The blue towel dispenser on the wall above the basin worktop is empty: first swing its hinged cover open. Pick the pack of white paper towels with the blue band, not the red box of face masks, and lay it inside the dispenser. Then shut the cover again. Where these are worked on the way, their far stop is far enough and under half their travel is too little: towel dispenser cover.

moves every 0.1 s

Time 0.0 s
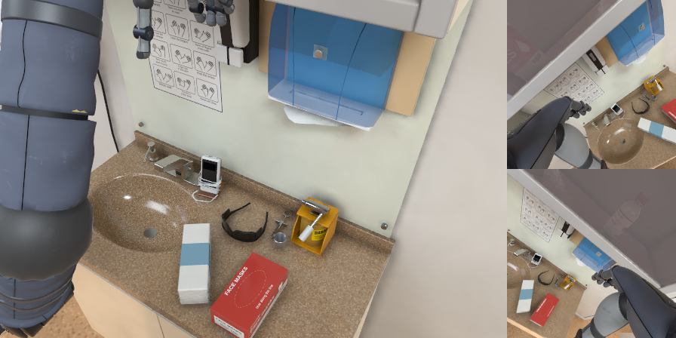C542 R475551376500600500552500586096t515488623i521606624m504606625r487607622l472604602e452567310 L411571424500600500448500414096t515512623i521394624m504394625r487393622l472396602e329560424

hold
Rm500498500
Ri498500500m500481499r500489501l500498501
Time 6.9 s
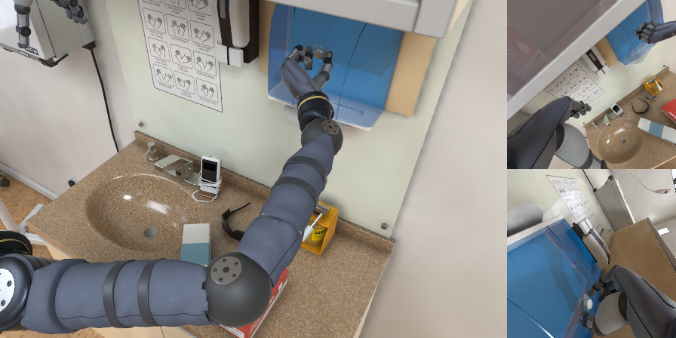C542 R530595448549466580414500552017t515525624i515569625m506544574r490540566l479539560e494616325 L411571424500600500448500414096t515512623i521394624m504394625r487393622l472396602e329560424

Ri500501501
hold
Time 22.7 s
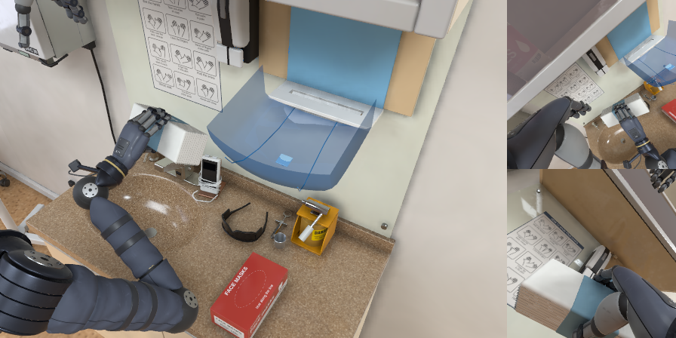C542 R440645454556533576513406531078t516499626i521592626m504591625r487591621l472598606e458699363 L411571424500600500448500414096t515512623i521394624m504394625r487393622l472396602e329560424

R513443512505488486500e538466507
R518443508505488487500e541461499
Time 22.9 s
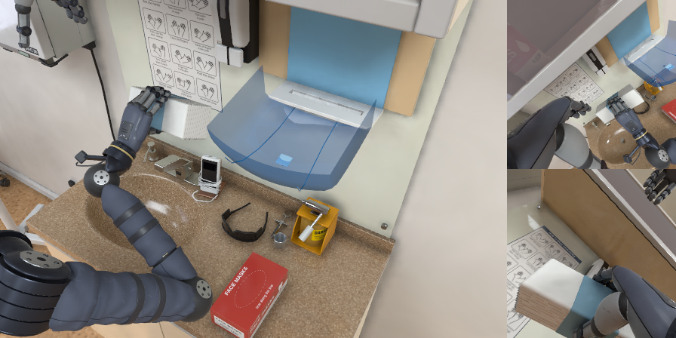C542 R443633457552524582500404528078t516499626i521592626m504591625r487591621l472598606e466692365 L411571424500600500448500414096t515512623i521394624m504394625r487393622l472396602e329560424

R525444503505488489500e542458489
R531446499504488491500t497530500l501499500e541457480
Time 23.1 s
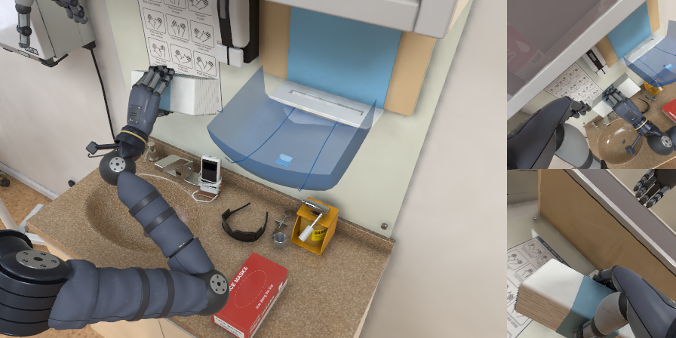C542 R448621458547517587490404524078t516499626i521592626m504591625r487591621l472598606e475683364 L411571425500600500448500414096t515512623i521394624m504394625r487393622l472396602e329560424

R537448495503489494500e538456473
R541451491501489496500
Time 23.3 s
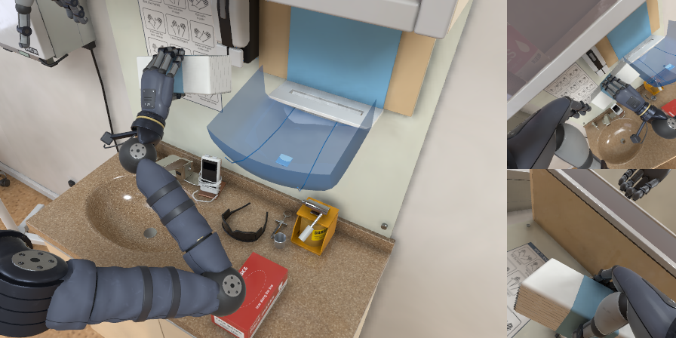C542 R456609457540514591484404522078t516499626i521592626m504590625r487591621l473598606e483673358 L411571424500600500448500414096t515512623i521394624m504394625r487393622l472396602e329560424

R545455486500490498500l500498501
R548459483499491500500
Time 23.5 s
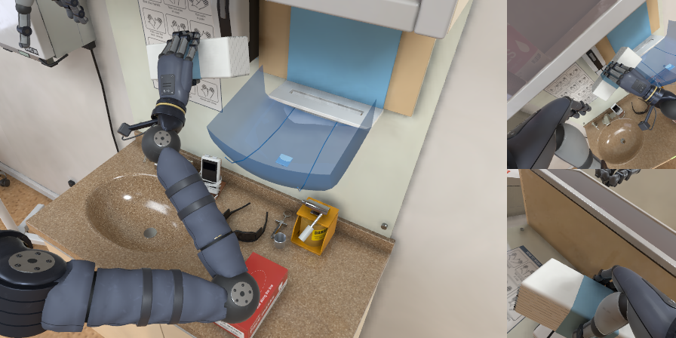C542 R466600455533514593481404521078t516499626i521592626m504590625r487591621l472597606e490663350 L411571424500600500448500414096t515512623i521394624m504394625r487393622l472396602e329560424

R551464481497492502500
R552468479495493504500r501498501l500499500
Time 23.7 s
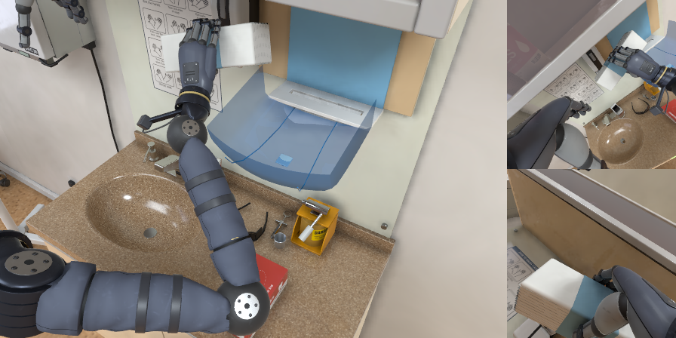C542 R477593451528518594481405523077t515499626i521592626m504590625r487591622l472598606e494654340 L411571424500600500448500414096t515512623i521394624m504394625r487393622l472396602e329560424

R549475480493495506500
R545481481492498507500r500496500
